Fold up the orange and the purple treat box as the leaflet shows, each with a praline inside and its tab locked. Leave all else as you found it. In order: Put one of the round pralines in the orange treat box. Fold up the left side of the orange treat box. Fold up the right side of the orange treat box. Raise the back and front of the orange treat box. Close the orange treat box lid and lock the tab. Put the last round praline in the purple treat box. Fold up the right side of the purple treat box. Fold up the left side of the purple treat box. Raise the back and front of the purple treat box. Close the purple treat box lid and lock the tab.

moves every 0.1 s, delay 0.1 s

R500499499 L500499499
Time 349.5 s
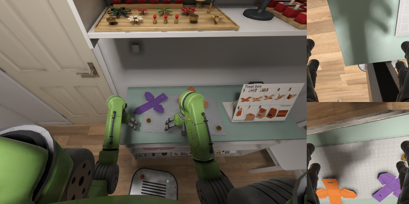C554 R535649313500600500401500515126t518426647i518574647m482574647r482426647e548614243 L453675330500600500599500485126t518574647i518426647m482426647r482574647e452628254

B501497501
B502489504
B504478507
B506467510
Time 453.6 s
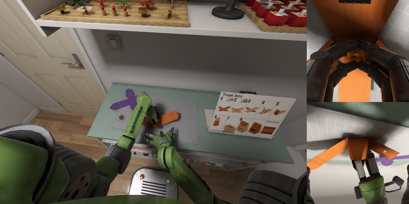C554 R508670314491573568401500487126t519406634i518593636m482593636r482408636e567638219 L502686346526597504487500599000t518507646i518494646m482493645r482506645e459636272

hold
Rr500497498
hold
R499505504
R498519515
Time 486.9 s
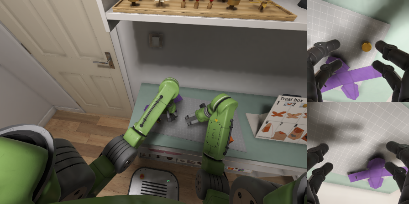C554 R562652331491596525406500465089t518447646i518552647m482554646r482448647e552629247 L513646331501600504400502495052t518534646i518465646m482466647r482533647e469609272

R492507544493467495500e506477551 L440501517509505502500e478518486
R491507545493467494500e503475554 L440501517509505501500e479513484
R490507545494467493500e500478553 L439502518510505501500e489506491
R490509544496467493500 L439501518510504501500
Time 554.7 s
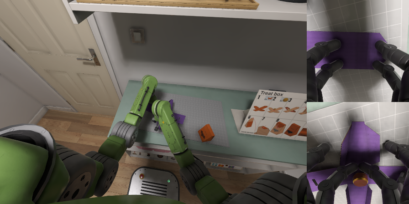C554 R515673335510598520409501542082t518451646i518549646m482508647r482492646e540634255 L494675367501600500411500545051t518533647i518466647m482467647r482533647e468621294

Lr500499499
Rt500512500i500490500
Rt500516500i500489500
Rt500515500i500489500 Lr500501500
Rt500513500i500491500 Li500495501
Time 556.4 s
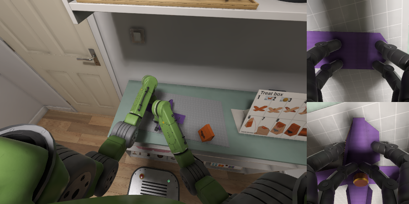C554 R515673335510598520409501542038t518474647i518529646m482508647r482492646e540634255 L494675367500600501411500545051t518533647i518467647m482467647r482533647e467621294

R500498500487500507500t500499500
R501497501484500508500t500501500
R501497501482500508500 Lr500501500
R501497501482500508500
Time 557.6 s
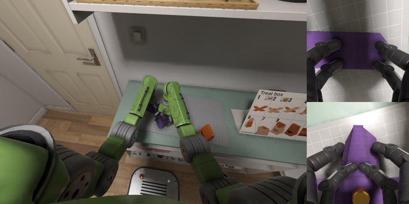C554 R514671334485594469409500542040t518473647i518529646m482508646r482492646e540619279 L494675366501600500411500545051t518533646i518467647m482467647r482533646e467621294

Rt500503499
Lt500500501i500497501
R500501500
hold
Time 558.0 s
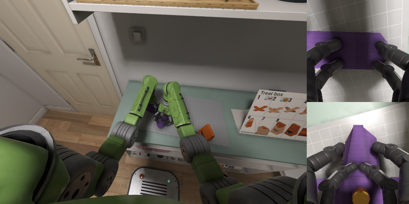C554 R514671334486594469409500542039t518474646i518529646m482508646r482492647e540619279 L494675366501600500411500545051t518533647i518467647m482467647r482533646e467621294

hold
Rt500500501r500499500
Ri500498501m500498501r500503500
Ri500496501m500496501
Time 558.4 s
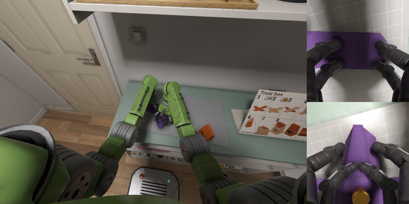C554 R514672335486594469409500542039t518473647i518529646m482508646r482493647e540619279 L494675367500600500411500545051t518533647i518467647m482467647r482533646e467621294

R501499500t500500499m500496500
R501498499502500499500i500495500 Lt500499499r500501501
R500498498505500498500i500494500r500503499
R499498498508500496500i500494500
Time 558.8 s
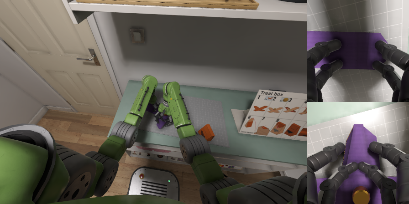C554 R515671334487595471409500542035t518473647i518524647m482507647r482493648e540619278 L494675366500600500411500545050t518533646i518467647m482467647r482533647e467621294

R499499498510500495500i500494500
R499499498512500494500i500494500 Lt500501501
R499499497512500494500i500494500
R499500497511500495500i500494500
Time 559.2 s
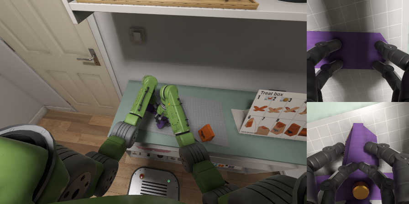C554 R514671334494599487409500542028t518473646i518517647m482507647r482493648e539624271 L494675367500600501411500545050t518533647i518467647m482467647r482533647e467621294

R499501498509500496500i500494500
R499501498507500497500i500494500 Lr500502500
R499501498506500497500i500494499
R499502498506500497500i500494499
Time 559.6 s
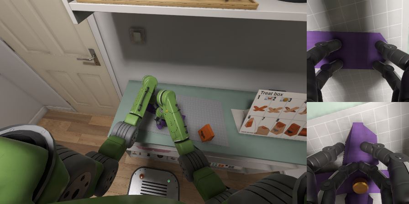C554 R514671334499600498409500542022t518473646i518511647m482507647r482493648e539628265 L494675367500600501411500545051t518533647i518467647m482467647r482533647e467621294

R499502497506500497500i500497500
R500501498504500498500t500504499i500494497m500491496r500509496
Rt500509498i500489495m500485493r500515493 Li500497501
Rt500512497i500486492m500481490r500519490 Lt500499499
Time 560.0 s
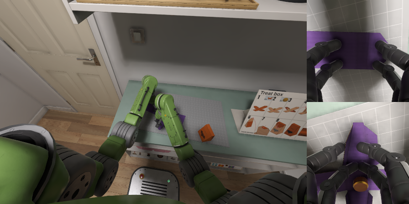C554 R514672334503600506409500542014t518475646i518504645m482506647r482494647e539631261 L494675367500600501411500545050t518533647i518467647m482467647r482533647e467621294

hold
Rt500507498i500493497m500481490r500519490
Rt500504499i500497500m500483492r500517492
R499500499501500500500t500510496i500490495m500474486r500526486
R499500499504500498500t500517493i500481487m500465478r500535478 Lt500501501
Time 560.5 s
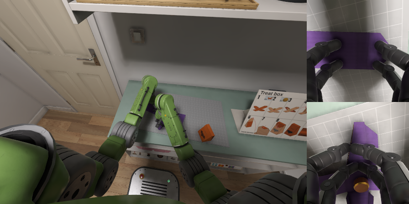C554 R514672334503600506409500542000t518482645i518496641m482505647r482495647e539631261 L494675367501600500411500545049t518532646i518467647m482467647r482533646e467621294

R499500498505500498500t500518492i500480486m500464476r500536476
R499500499504500499500t500520491i500478484m500462473r500539473
R499500499502500499500t500521490i500478483m500461472r500540472
Ri500478483 Lr500501501
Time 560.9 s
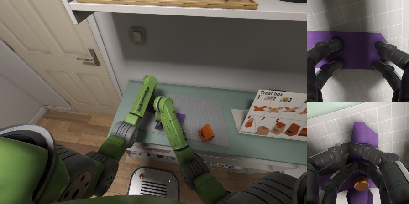C554 R514672333505599512409500542000t519483644i518494641m482505647r482495647e540632258 L494675367501600501411500545050t518533647i518467647m482467647r482533646e467621294

Rm500460471
Rr500540471
hold
Rt500509503i500509506m500498498r500502498
Ri500512506m500503499r500496499 Lr500501500
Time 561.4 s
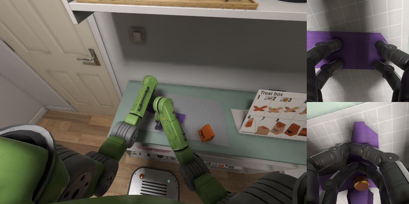C554 R514672333506599512409500542000t519483644i518494641m482505647r482495647e540632258 L494675367500600501411500545050t518533647i518467647m482467647r482533647e467621294

Ri500514506r500497499
Ri500514505 Li500496501
R500500500t499506500i500506503
Rt499507500i500499501r500497501
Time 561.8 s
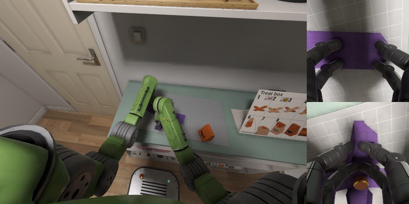C554 R514672333506599512409500542007t519487649i518511649m482508646r482494646e540632258 L494675367500600501411500545050t518533647i518467647m482467647r482533647e467621294

Ri500494499r500495501
Ri500494499r500493502 Lt500499499
Rr500496501
Ri500497499r500499500
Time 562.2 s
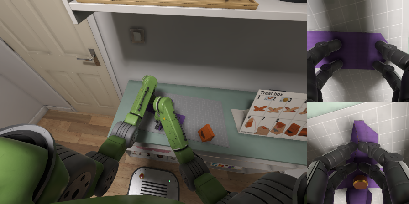C554 R514672333506599512409500542000t518491650i518507649m482508646r482491647e540632258 L494675367500600500411500545050t518533647i518467647m482467647r482533647e467621294

Ri500495498r500501500
Ri500493498r500503500 Lt500501500r500500501
Ri500492498r500502500
R499498499502500499500i500492498
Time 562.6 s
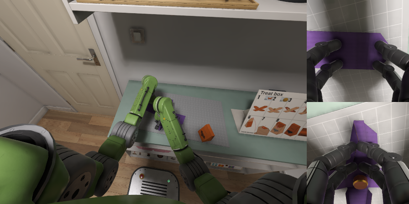C554 R514672333506599512409500542000t518492650i518505649m482508646r482492647e540632258 L494675367500600501411500545050t518533646i518467647m482467647r482533647e467621294

R498494498504500498500i500492497 Lr500501500
R498490497507500497500 Lr500501500
R498488496509500496500i500505501
R498490495508500497500i500506500
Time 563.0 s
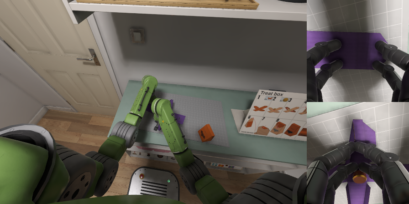C554 R514670333509598518409500542000t518491650i518501648m482508646r482492647e540633256 L494675367500600501411500545050t518533646i518467647m482467647r482533647e468621294

hold
R500499499i500503499
Ri500501499
hold
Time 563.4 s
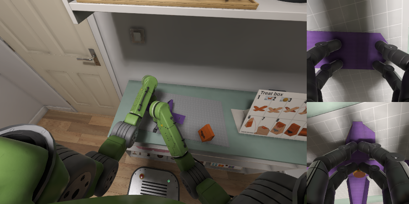C554 R513667332511596525409500542000t518493649i518508648m482508646r482492647e540634253 L494675367500600501411500545050t518533646i518467647m482467647r482533647e467621294

Ri500500499
Rt501492498i500507499
hold
Rt500488499i500510501
Rt500484501i500512502
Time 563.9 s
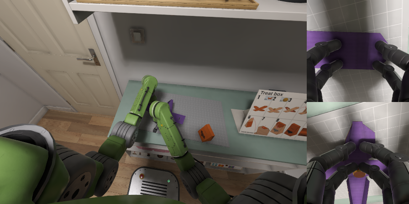C554 R513667332511596525409500542008t519488648i518512646m482508646r482492647e540634253 L494675367501600501411500545050t518533646i518467647m482467647r482533647e467621294

Rt500482501i500512502
Rt500482500i500512501
Rt500482499i500511500
Rt500483498i500511500
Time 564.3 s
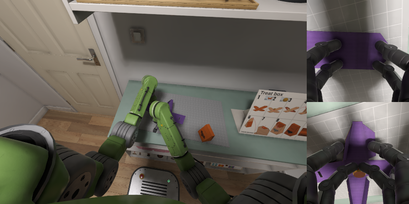C554 R513667332511596525409500542041t518468648i518525648m482508646r482492647e540634253 L494675367501600501411500545050t518533646i518467647m482467647r482533647e467621294

Ri500511500
Ri500511499
Rt500498500i500511499
Ri500511498
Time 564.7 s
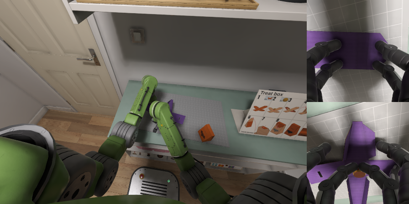C554 R513667332511596525409500542070t518452646i518538648m482508646r482492647e540634253 L494675367501600501411500545050t518533646i518467647m482467647r482533647e467621294

Ri500508499
Rm500508500r500493499
hold
Rm500508500r500493500
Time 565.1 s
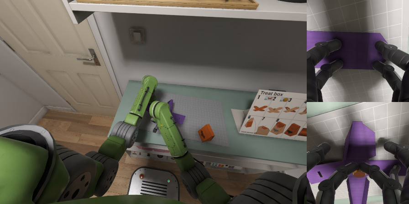C554 R513667332511596525409500542081t518451647i518548647m482509646r482491646e540634253 L494675367501600501411500545050t518533646i518467647m482467647r482533647e468621294

Rm500507501r500492501
Li500497501
Rm500503500
hold
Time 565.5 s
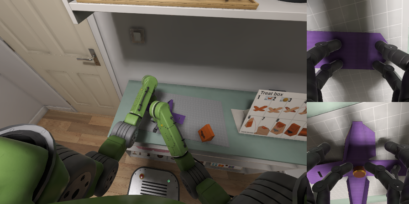C554 R513667332511596525409500542081t518451647i518549647m482518647r482482647e540634253 L494675367501600501411500545050t518533646i518467647m482467647r482533647e468621294

hold
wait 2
R500502490493501503500
R501504481487503506500
R502508482485503507500
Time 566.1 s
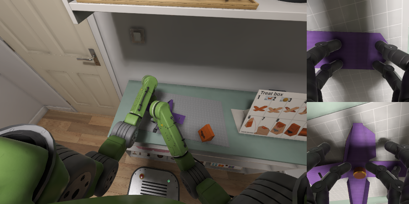C554 R513668331510597521410500543081t518451647i518549647m482519646r482481647e540633253 L494675367501600501411500545050t518533646i518467647m482467647r482533647e468621294

R501512487487502506500
R501512493490501505500
R500510497494500503500
R500505499
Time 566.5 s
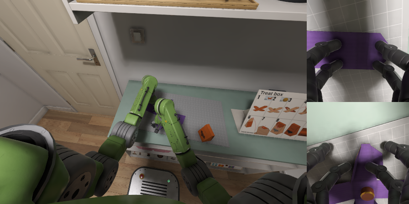C554 R513672324501600502411500546081t518451647i518549647m482519646r482481647e541632255 L494675367501600500411500545050t518533646i518467647m482467647r482533647e467621294

hold
hold
Rm500496500r500505500
R500500500
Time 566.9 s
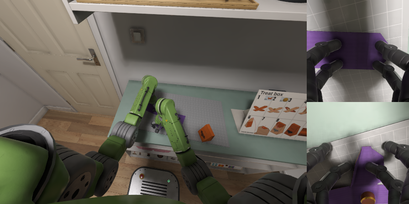C554 R513673324500600500411500545081t518451647i518549647m482519646r482481647e541632256 L494675367501600501411500545050t518533646i518467647m482467647r482533647e467621294

Rm500496500r500505499
Rm500495500r500506499
Rm500495500r500506499
Rm500495499r500505499
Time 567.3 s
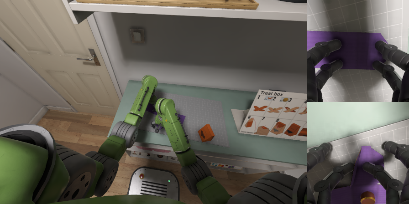C554 R513674324500600500411500545081t518451647i518549647m482514646r482487646e541632256 L494675367501600500411500545050t518533646i518467647m482467647r482533647e467621294

Rm500494499r500506499
Rm500494498r500506498
Rm500494499r500506498
Rm500496499r500507498 Lr500501501
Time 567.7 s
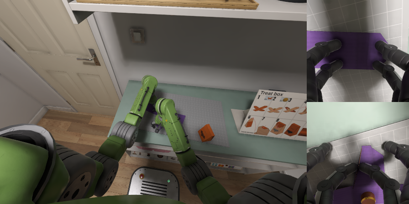C554 R513674324500600500411500545081t518451647i518549647m482508645r482492645e541632256 L494675367501600500411500545050t518533646i518467647m482467647r482533647e467621294

Rm500494498r500507497
Rm500493497
Rr500508497
Rm500492497
R501497500
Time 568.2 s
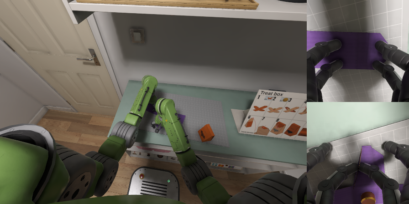C554 R513674324500600500411500545081t518451647i518549647m482507645r482493645e541632256 L494675367500600501411500545050t518533646i518467647m482467647r482533647e467621294

R501494501
R501491502
R502489504 Lr500501500
R503488506
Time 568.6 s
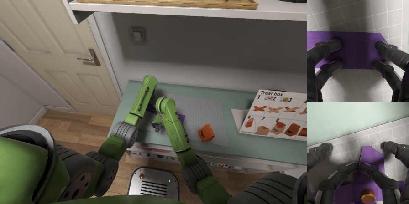C554 R513671325500600500411500545081t518451647i518549647m482507646r482493646e541631256 L494675367500600501411500545050t518533646i518467647m482467647r482533647e467621294

R503487507
R505488508e499487508 Le500503499
R505489508e500487507 Le500504499
R504492507
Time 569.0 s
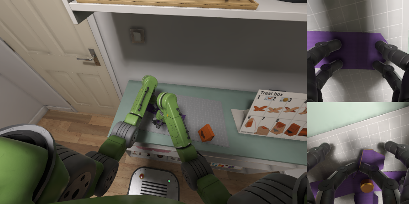C554 R515667328500600500411500545081t518451647i518549647m482506646r482493646e541627259 L494675367501600501411500545050t518533646i518467647m482467647r482533647e468622294

R503494506500500500500
hold
R501498501
hold
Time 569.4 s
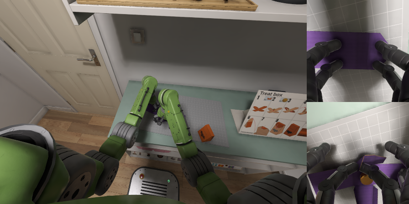C554 R516664330500600500411500545081t518451647i518549647m482507646r482493646e541625261 L494676367501600500411500545050t518533646i518467647m482467647r482533647e467623294

hold
R500500500
R500500499
R498502496
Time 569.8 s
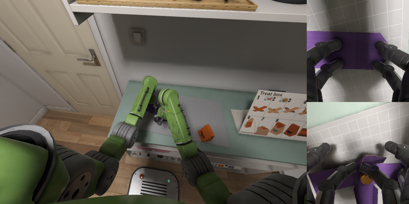C554 R516664331500600500411500545081t518451647i518549647m482507646r482493646e541625261 L494676367501600501411500545050t518533646i518467647m482467647r482533647e467623294

R497506492
R496509490
R495510490
R496509492
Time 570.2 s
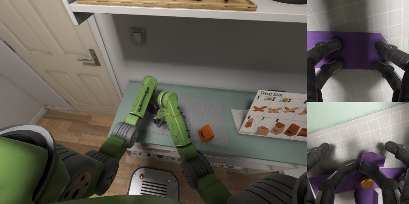C554 R515667328500600500411500546081t518451647i518549647m482507646r482493646e541627259 L494676367501600500411500545050t518533646i518467647m482467647r482533647e467623294

R497507495
R498504497
hold
hold
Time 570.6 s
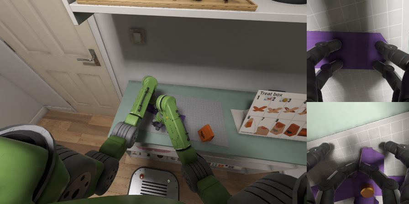C554 R514670326500600500411500545081t518451647i518549647m482507646r482493646e541629257 L494676367501600500411500545050t518533646i518467647m482467647r482533647e467623294

hold
Rm500504500r500497500
hold
Rr500496500
Rm500504500r500496500
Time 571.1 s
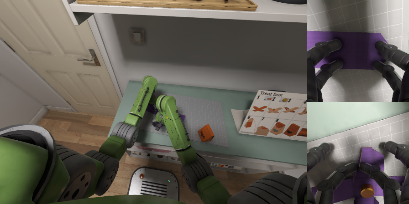C554 R514670326500600500411500545081t518451647i518549647m482509646r482491646e541629257 L494676367501600501411500545050t518533646i518467647m482467647r482533647e467623294

Rm500504500
Rm500504500r500496500
Lr500501501
hold
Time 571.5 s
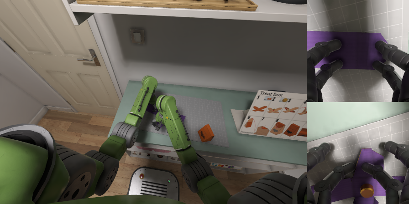C554 R514670326500600500411500545081t518451647i518549647m482514646r482487646e541629257 L494676367501600500411500545050t518533646i518467647m482467647r482533647e467623294

Rm500501501r500498501
Rm500502501
hold
Rr500499500
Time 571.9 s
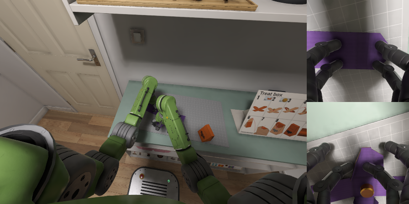C554 R514670326500600500411500545081t518451647i518549647m482515646r482485646e541629257 L494676367500600501411500545050t518533646i518467647m482467647r482533647e467623294

hold
R500499500501500500500
R498492504506500497500 Lr500501500
R496487508512500494500
